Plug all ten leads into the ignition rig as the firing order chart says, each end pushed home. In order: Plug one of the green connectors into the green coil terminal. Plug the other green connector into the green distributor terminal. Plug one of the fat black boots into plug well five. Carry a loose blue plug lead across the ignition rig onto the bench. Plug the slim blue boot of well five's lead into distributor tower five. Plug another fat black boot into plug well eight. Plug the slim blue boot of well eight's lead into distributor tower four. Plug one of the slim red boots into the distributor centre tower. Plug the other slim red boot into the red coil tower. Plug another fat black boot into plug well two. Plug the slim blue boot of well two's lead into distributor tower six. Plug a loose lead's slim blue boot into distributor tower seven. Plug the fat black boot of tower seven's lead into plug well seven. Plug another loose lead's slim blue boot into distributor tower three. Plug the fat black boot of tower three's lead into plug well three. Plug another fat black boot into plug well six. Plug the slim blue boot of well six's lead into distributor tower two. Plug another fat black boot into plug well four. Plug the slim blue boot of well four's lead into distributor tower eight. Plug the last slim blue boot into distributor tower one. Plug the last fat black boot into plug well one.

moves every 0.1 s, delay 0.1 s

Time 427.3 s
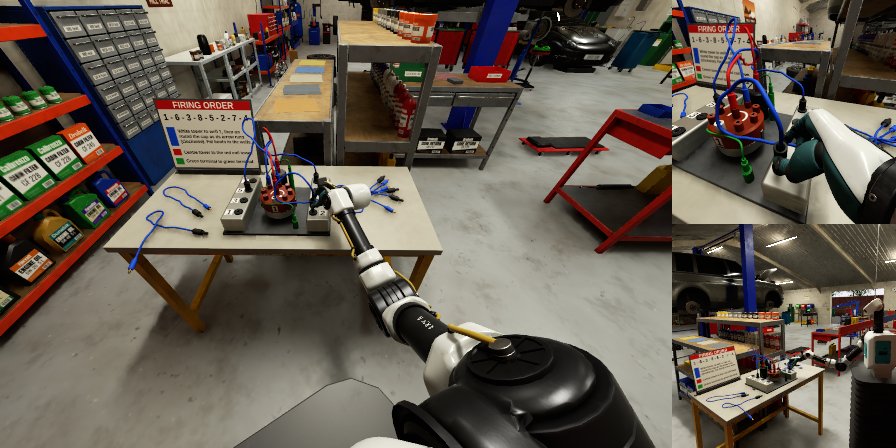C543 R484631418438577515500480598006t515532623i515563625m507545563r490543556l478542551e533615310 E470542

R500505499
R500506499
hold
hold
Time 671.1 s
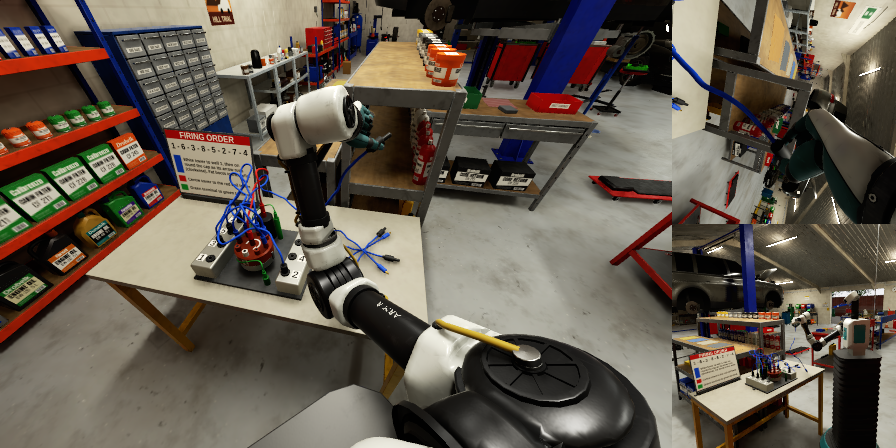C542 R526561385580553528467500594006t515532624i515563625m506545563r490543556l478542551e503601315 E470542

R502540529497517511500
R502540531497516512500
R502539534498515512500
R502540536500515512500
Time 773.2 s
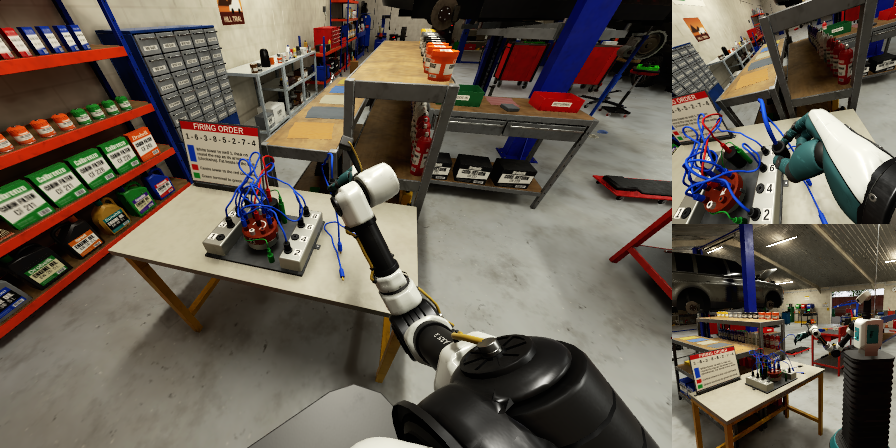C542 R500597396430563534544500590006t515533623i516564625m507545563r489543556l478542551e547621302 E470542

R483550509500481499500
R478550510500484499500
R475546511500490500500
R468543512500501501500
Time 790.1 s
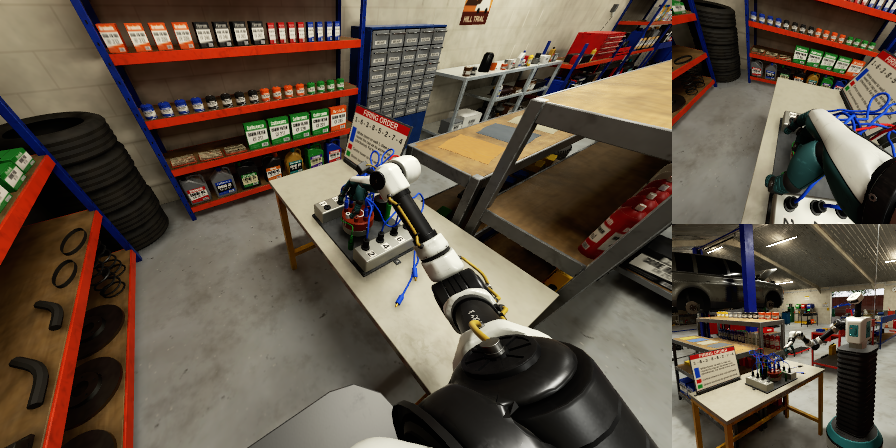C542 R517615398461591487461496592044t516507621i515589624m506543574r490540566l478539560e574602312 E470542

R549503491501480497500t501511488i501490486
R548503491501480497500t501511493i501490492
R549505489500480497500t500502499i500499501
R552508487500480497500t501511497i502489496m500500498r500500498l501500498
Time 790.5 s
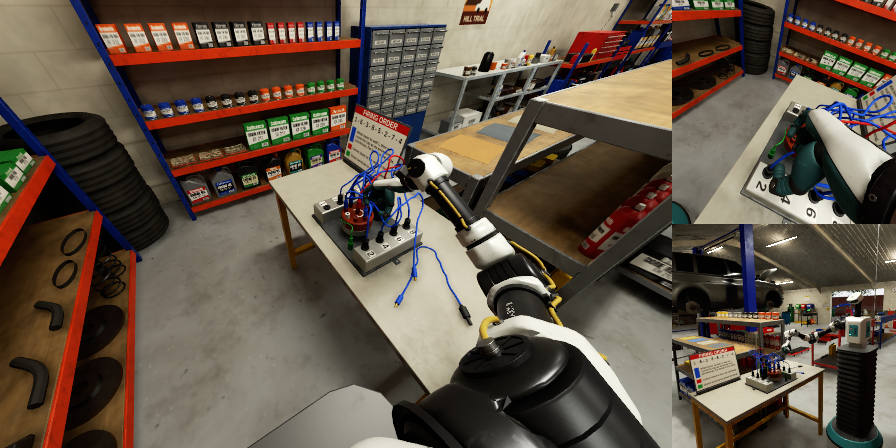C542 R537617394470593478437498578023t517520607i516574608m506543574r490540566l478539560e587589310 E470542

R552510484500481497500t500502499i501496498m500500499r500499500l501500500
R552511481500482497500t501511496i503486494m500500498r500500498l500500498
R551513479501483498500t500496501i500499501m500500501r500500501l500500501
R548517478503484498500t501506499i501493499m500500499r500501499l500500499
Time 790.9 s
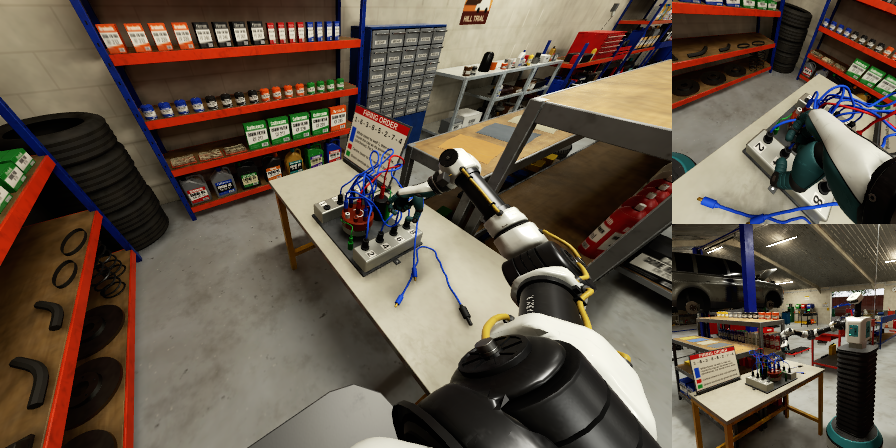C542 R558622387480594472419500559011t517528605i518565605m506543573r490540565l479539558e593581308 E470542

R542526480506484497500t500495502i499507503m500500502r500500502l500500501
R535536484509485496500i499506502
R521546491511487496500
R510553495512490495500
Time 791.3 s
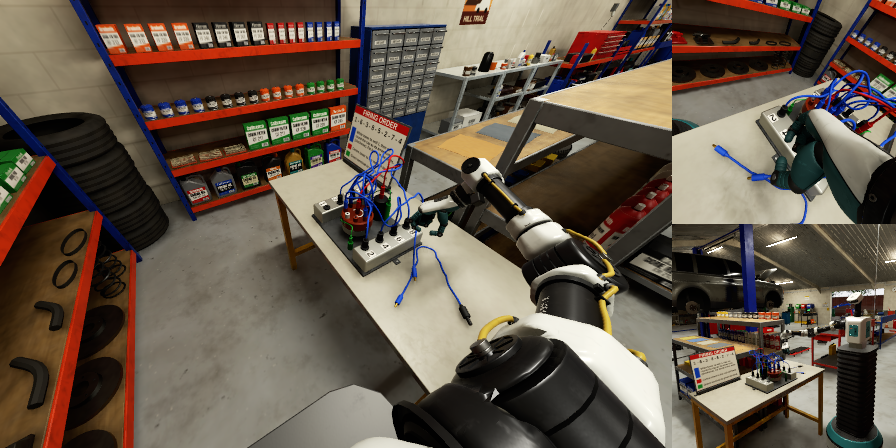C542 R575635381489597478408499540017t517524606i517570608m506543574r490540566l478539559e596581305 E470542

R501555498512493495500
R498553499511495495500
R497543499507496497500
R496530498503498498500
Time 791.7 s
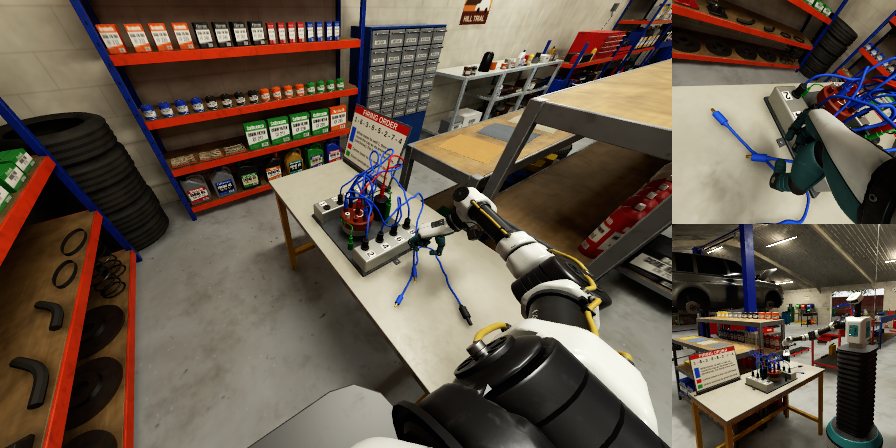C542 R576657381497600492405499531019t517523606i517571608m506543575r490540566l478539559e592592303 E470542

R497515498
R498503498501500499500
hold
hold
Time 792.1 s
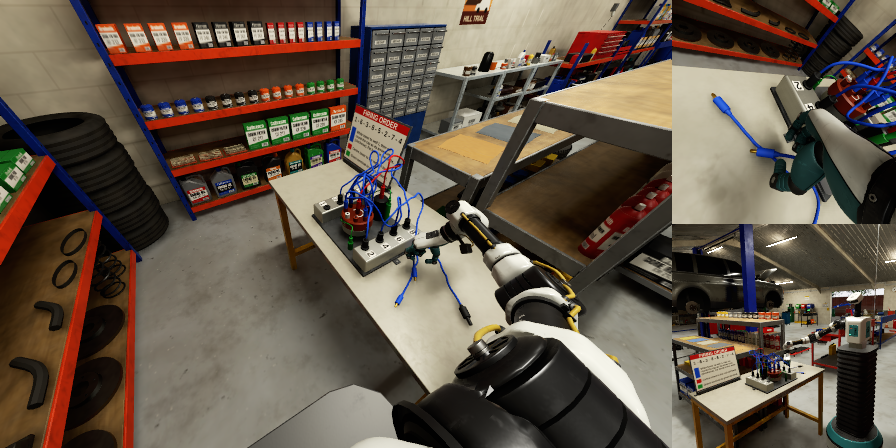C542 R576664381498600494404500529019t517523606i517571608m506543575r490540566l478539559e590594303 E470542

R499498499
hold
R499498499
R498500499501498498500t500502499i500498499
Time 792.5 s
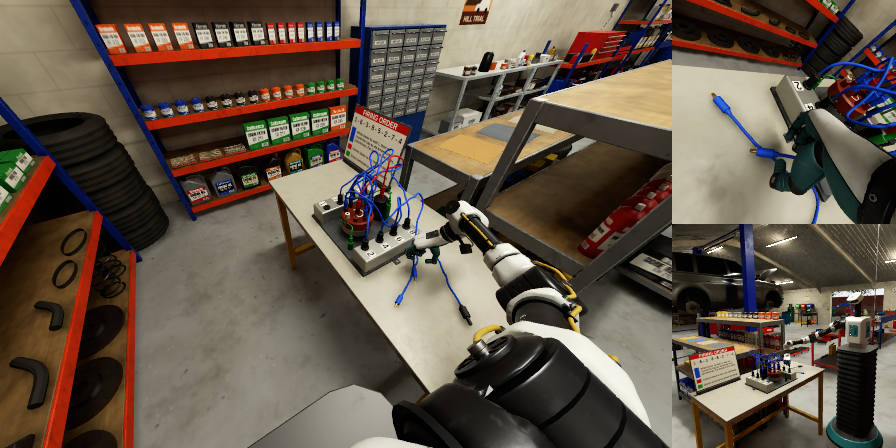C542 R576664381498600494404500530019t517523606i517571608m506543575r490540566l478539559e590594303 E470542

R495505499502494495500t500505498i500495498m500500498r500500498l501500499
R492511499504490493500t500502499i500498499m500500499r500500499l501500500
R491517498504489491500t500505499i501496499m500500498r500500498l500500498
R494520497504490492500t500498501i500502501m500500501r500500501l500500501
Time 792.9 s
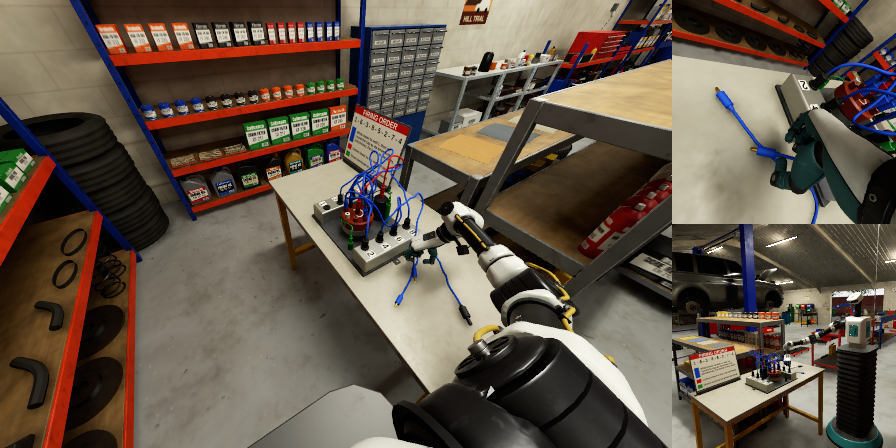C542 R575667381506600497402506520014t517526605i517567606m506543573r490540565l479539559e586599304 E470542

R498522497502494495500t500498501
R501521498501497497500
R501517499
R500510499
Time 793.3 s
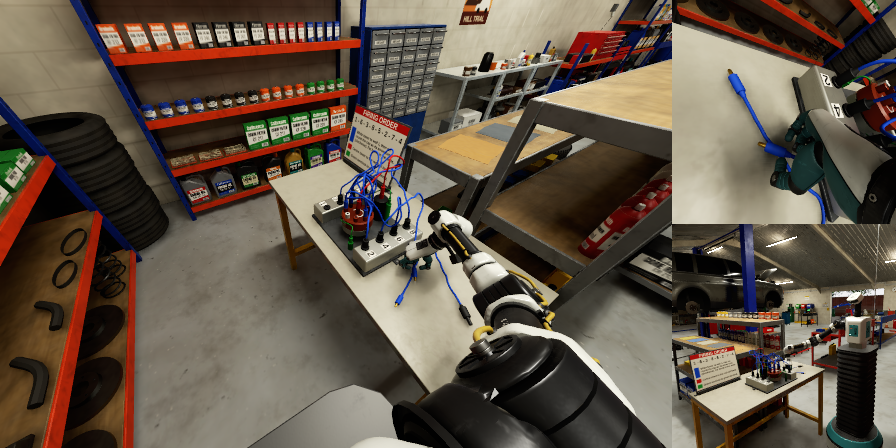C542 R574676381512599500402512513016t517525606i517569607m506543574r490540566l479539560e580603306 E470542

R500503499
hold
hold
R499498498t500505500i500495500
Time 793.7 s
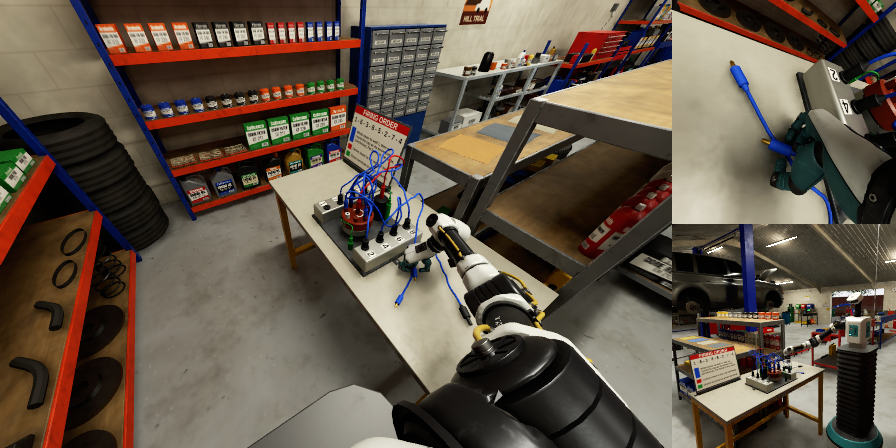C542 R575679381513599501402512513016t517525606i517569607m506543574r490540566l479539560e579603306 E470542

hold
hold
Ri500495500
Rt500501500
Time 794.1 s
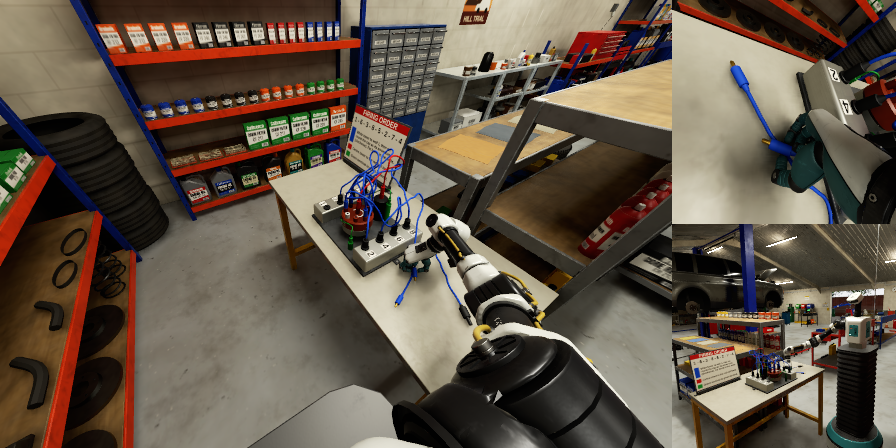C542 R575679381513599501402512513009t517529606i518565607m506543574r490540566l479539560e579603306 E470542

Rt500497500i500495500
Rt500496500i501495500
Ri501495500
Ri501495500
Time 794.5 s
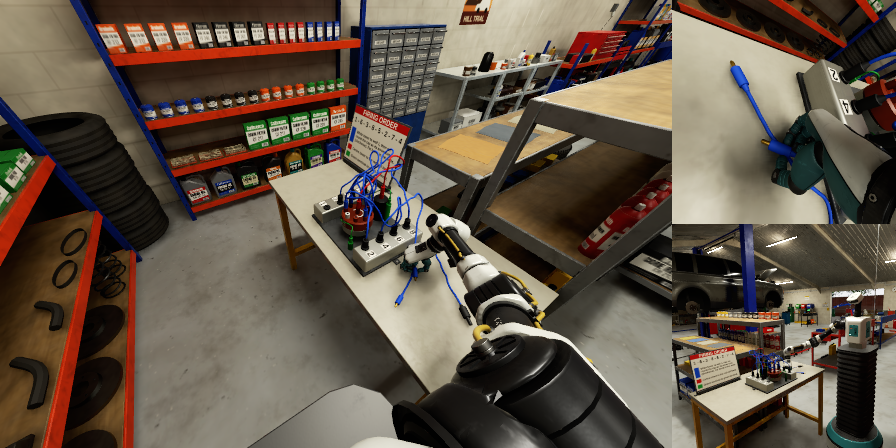C542 R575679381513599501402512513009t517527606i518559608m506543574r490540566l479539560e579603306 E470542

Ri500495500
Ri500497500
Rt501509497i502493495m500500499r500500499l500500499
Rt502519493i504485489m500500497r500500497l500500497
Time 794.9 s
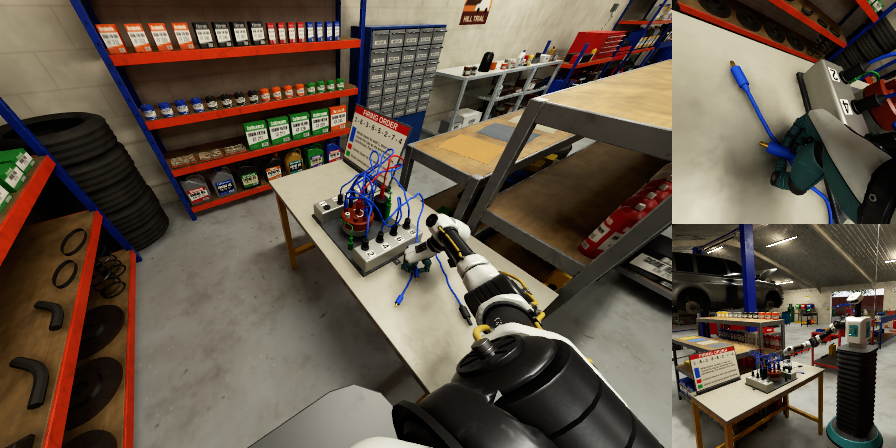C542 R575679381513599501402512513008t517526606i519555608m506543574r490540566l479539560e579603306 E470542

Rt503526487i505479483l501500497
Rt503525487i504478483m500500497r500500497
Rm500500497r500500497l501501498
Rt503523486i506476482m500500497l501500498
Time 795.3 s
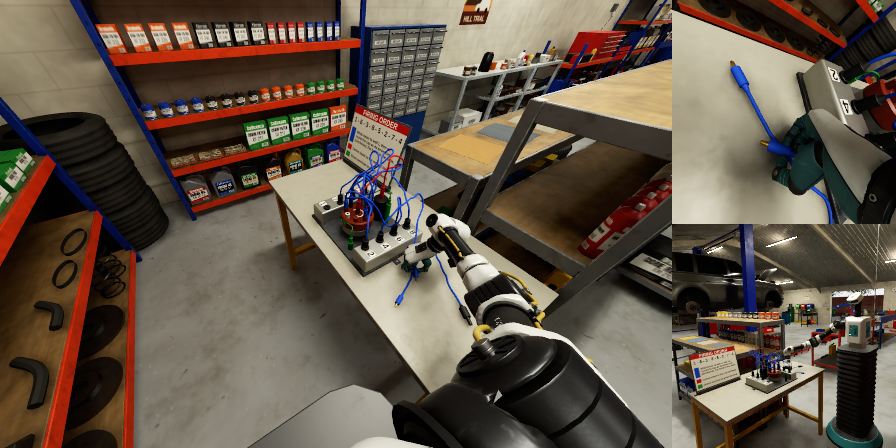C542 R575679381513599501402512513003t518532606i519556608m506544571r490540563l479539557e579603306 E470542

Rm500500497r500500497l500500498
Rm500500497r500500497l500500498
hold
Ri506475480m500500497r500501497l500501498
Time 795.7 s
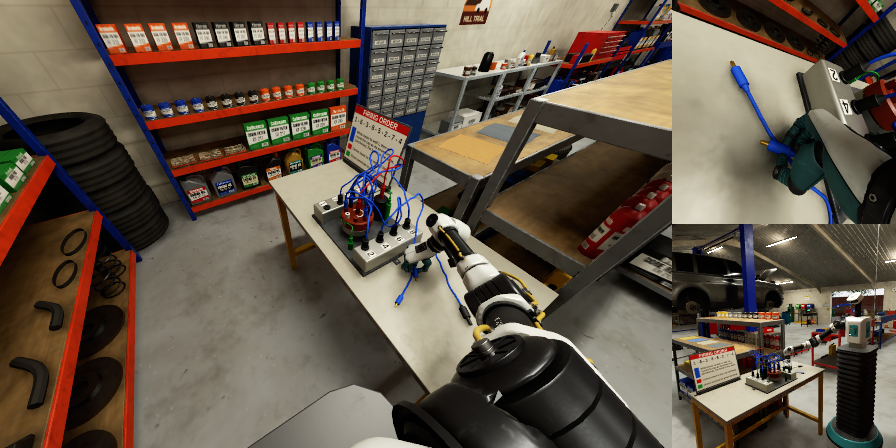C542 R575679381513599501402512513002t518533607i518557609m506544567r490540559l479540554e579603306 E470542

hold
hold
Rm500501498r500501499l500501499
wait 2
Rr499501499l500501499
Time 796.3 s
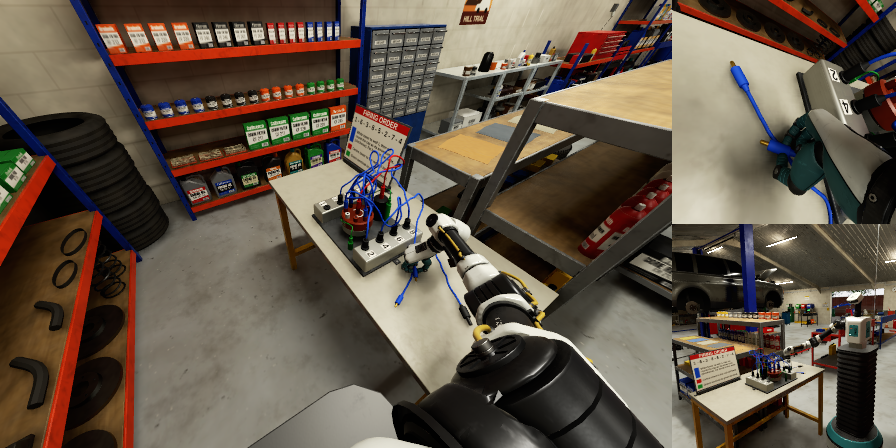C542 R575679381513599500402512513003t518533607i518557609m506545563r490542556l478542551e579603306 E470542

hold
hold
R498499498
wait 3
R499487494500500504500
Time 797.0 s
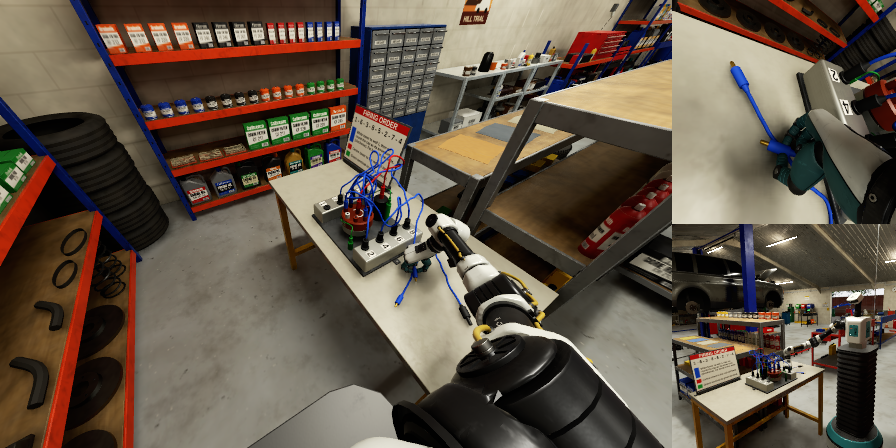C542 R574679381513599501402512513003t518533607i518557609m506545563r490542556l478542551e579603306 E470542

R496477488500499508500
R488472481501498509500
R476474473502498508500
R465479469504498505500
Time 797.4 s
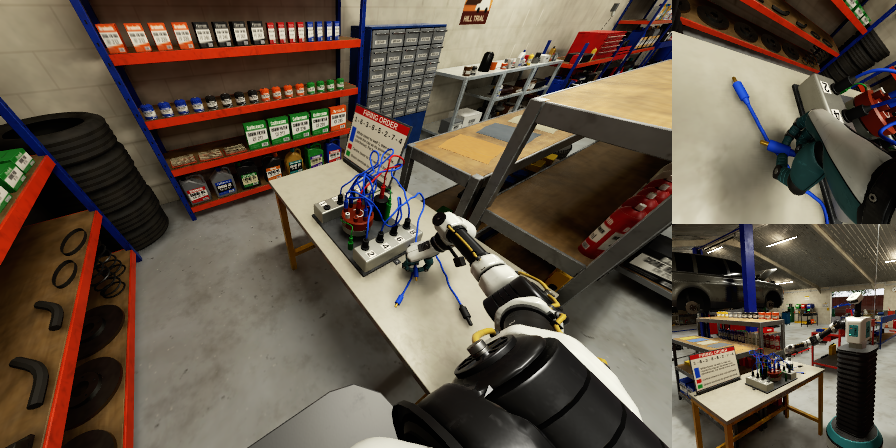C542 R571671376503600501401503511003t518533607i518557609m506545563r490542556l478542551e592597298 E470542

R457485468505498502500
R454489472508501500500
R454490476512504499500
R458490481514505499500
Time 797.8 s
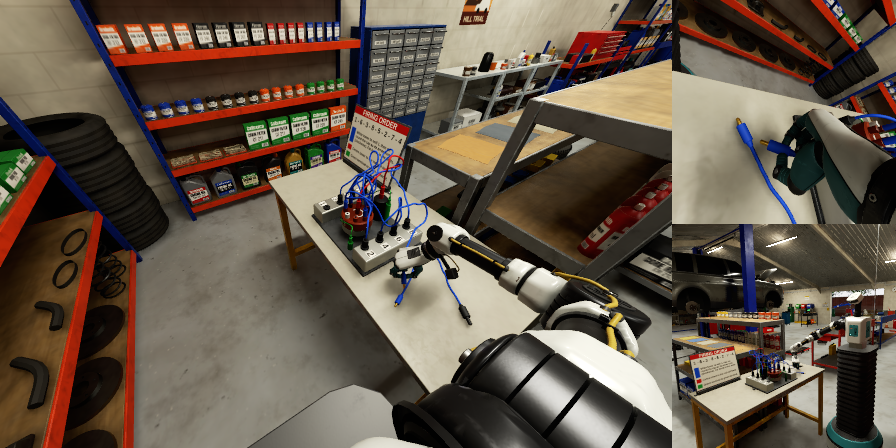C542 R554666365502599511401501511003t518533607i518557609m506545563r490542556l478542551e604585290 E470542

R462490485514504499500
R464488491514505499500
R464486496514506499500
R465484502515507498500
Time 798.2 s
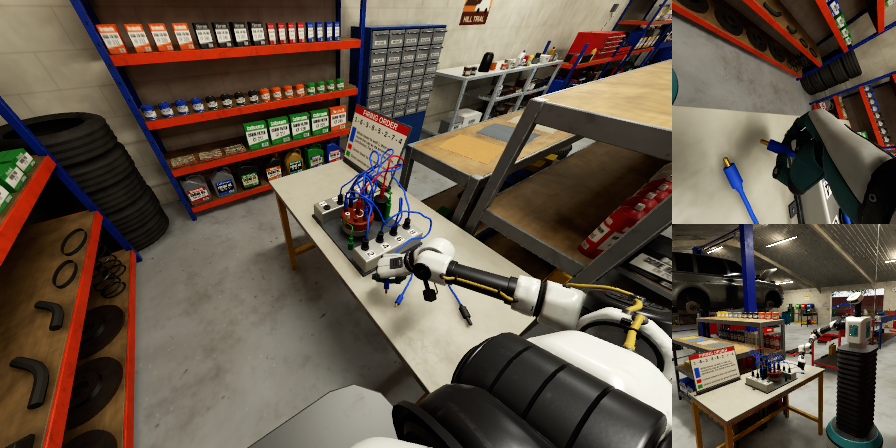C542 R539662361506595529402500518003t518533607i518557609m506545563r490542556l478542551e604592282 E470542

R465482508516509497500
R466481513516511496500
R466479518515512495500
R467479522515512494500
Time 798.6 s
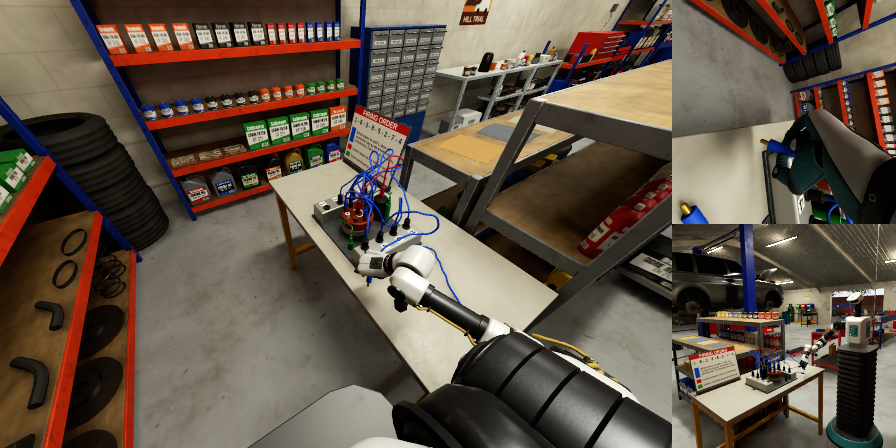C542 R526654366515587547405499532003t519533607i518557609m506545563r490542556l478542551e582620271 E470542

R469479525514512493500
R471479528514512493500
R472476533513512493500
R474475538513512492500t501521486i506475479r500501500
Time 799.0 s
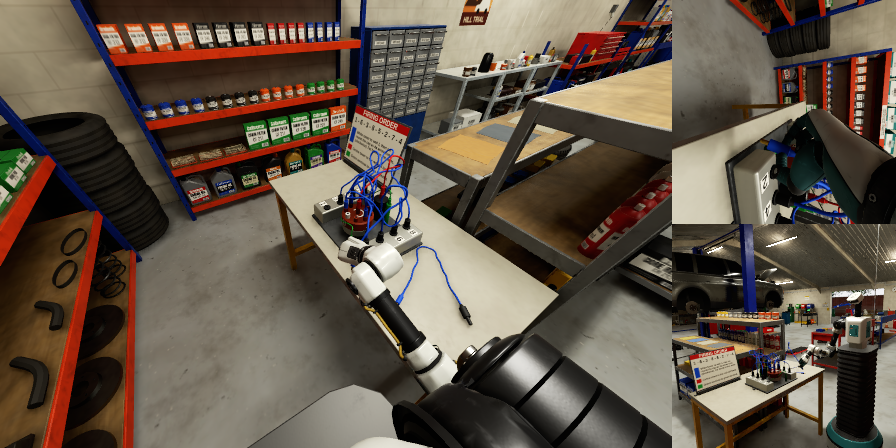C542 R515645377531575559412499547003t519533607i518557609m506545563r490542556l478542551e548634271 E470542

R478475543512512491500
R484477546512511491500
R492480549511510491500
R502486551509509492500
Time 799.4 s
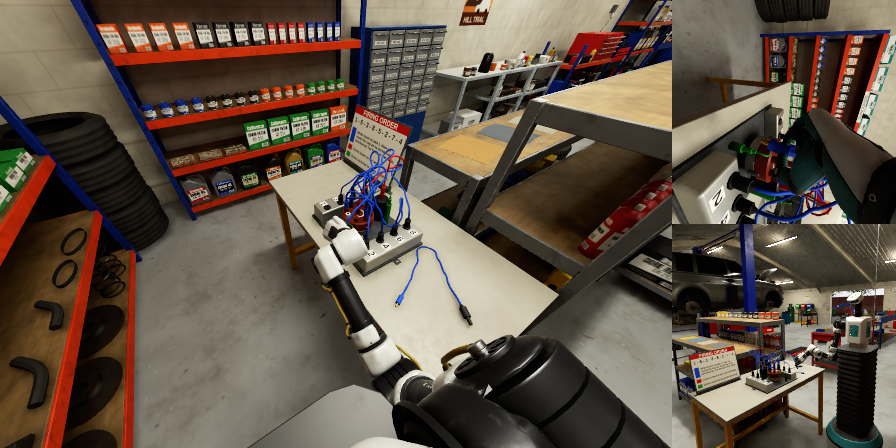C542 R509636394548561563421500561003t518533607i518557609m506545563r490543556l478542551e528631283 E470542

R513491551508508492500
R522495550506507493500
R529499547505505495500
R530501539503503497500
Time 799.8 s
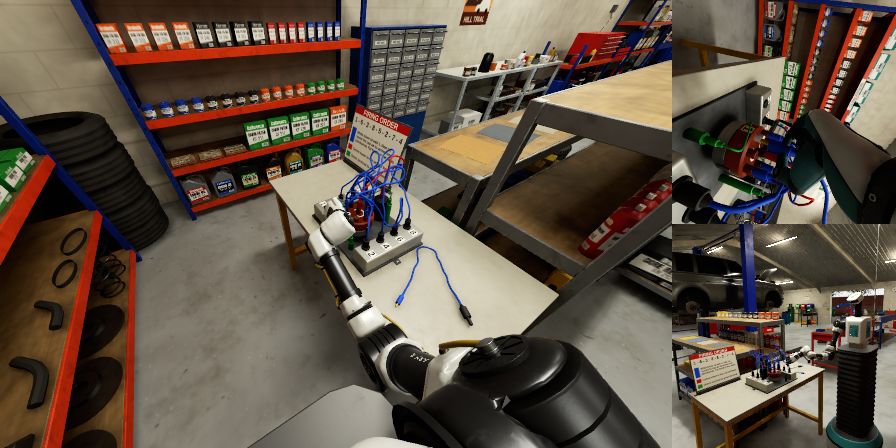C542 R514632415561550562428501570003t518533607i518557609m506545563r490543556l478542551e527624298 E470542

R528503528
R520502517
R511501506
hold
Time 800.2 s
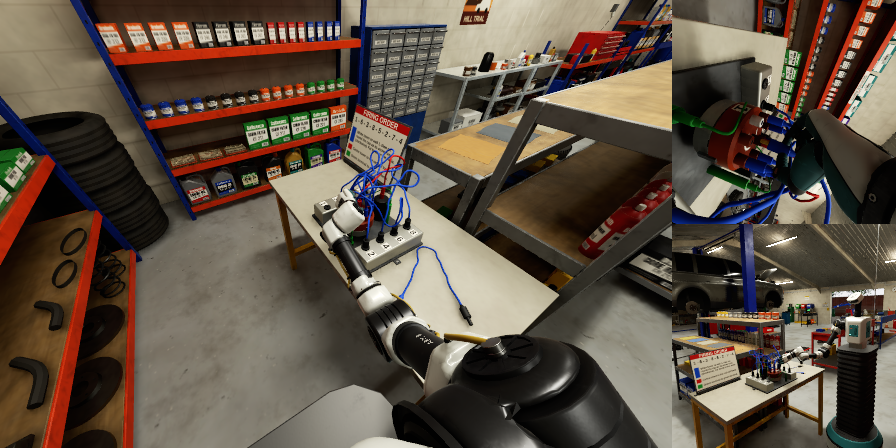C542 R524634425563548561430501571003t518533607i518557609m506545563r490543556l478542551e531621304 E470542

hold
hold
hold
hold
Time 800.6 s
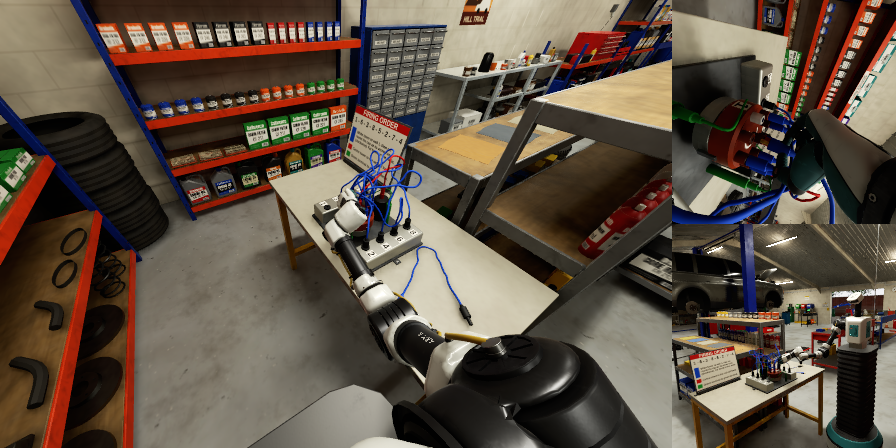C542 R524634425563548561430501571003t518533607i518557609m506545563r490543556l478542551e532621304 E470542

hold
R501498499
hold
hold
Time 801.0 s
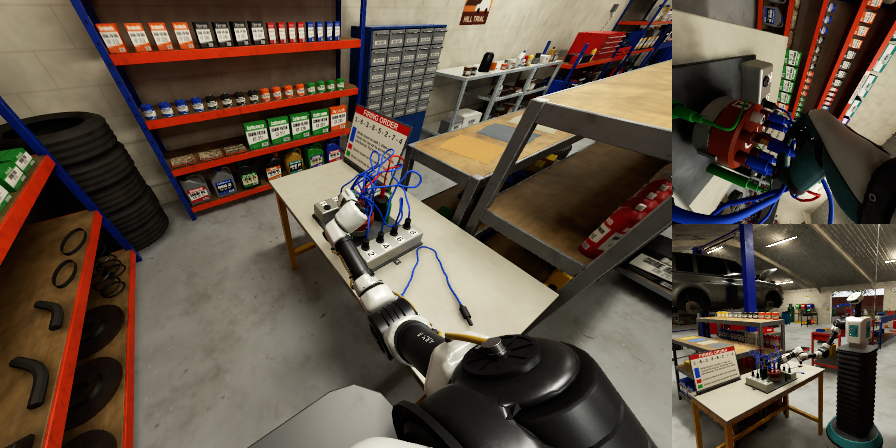C542 R525634425563548561430501571003t518533607i518557609m506545563r490543556l478542551e532621304 E470542

Rt501521487i506474478
hold
hold
hold
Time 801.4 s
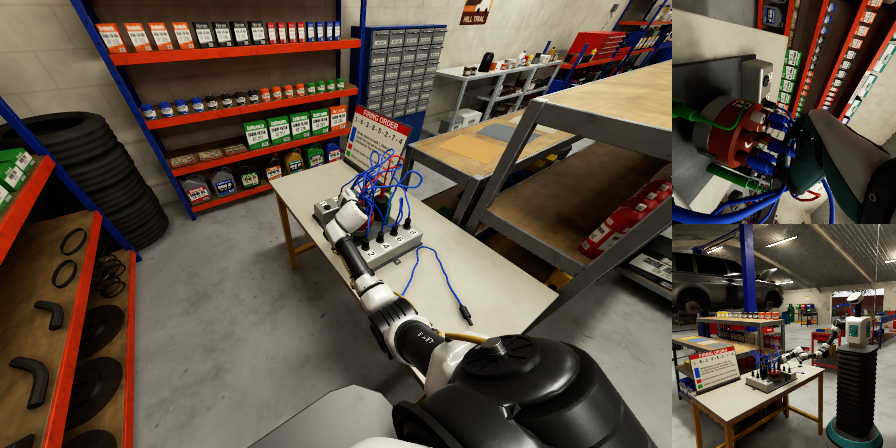C542 R525634425563548561430501571003t518533607i519557609m506545563r490543556l478542551e532621304 E470542

hold
hold
hold
hold
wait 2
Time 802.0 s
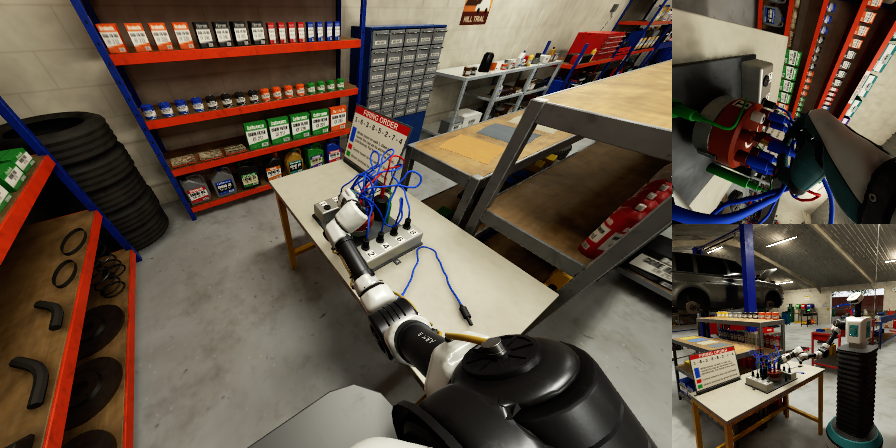C542 R525634425563548561430501571003t517533607i519557609m506545563r490543556l478542551e532621304 E470542

hold
hold
hold
hold
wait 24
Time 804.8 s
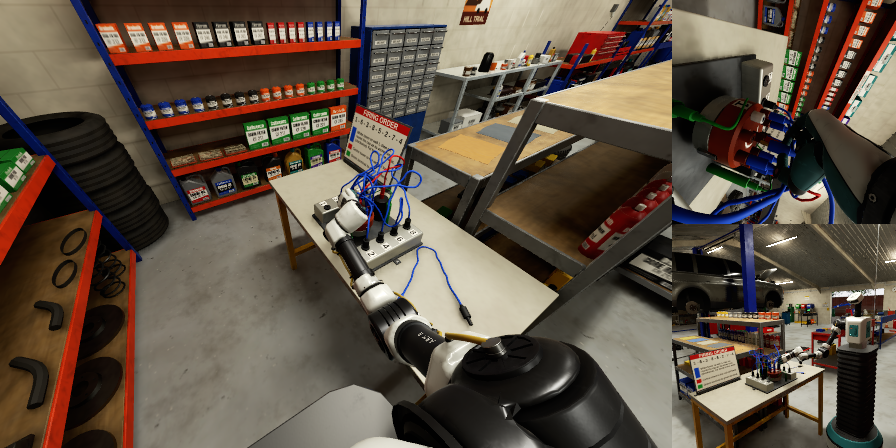C542 R525634425563548561430501571003t517533607i519557609m506545563r490543556l478542551e532621304 E470542

hold
hold
hold
hold
hold
Rt502520488i506474477
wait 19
